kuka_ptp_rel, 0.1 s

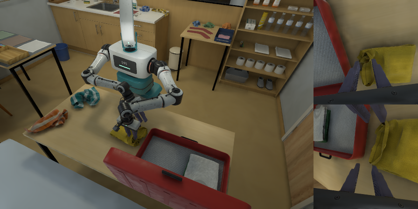R joints 81 -12 -85 84 76 -62 92, 350 287 99, 3 56 -83, 8 -82 -56, 35. L joints 91 48 -86 84 94 -100 -140, 491 301 97, -13 0 -99, 6 -100 -1, 35. Torso joints 265. Base. Camera 977 731 968, -64 -35 -69, -50 86 3

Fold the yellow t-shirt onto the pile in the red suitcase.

R: PTP_REL {A1 2.32, A2 0.80, A3 -0.91, A4 1.33, A5 1.68, A6 -0.64, A7 0.78}
R: GRIP(38.8)
L: PTP_REL {A1 0.37, A2 -1.27, A3 0.14, A4 0.10, A5 0.39, A6 -0.32, A7 1.43}
L: GRIP(38.9)
SET_torso({t1 -3.8})
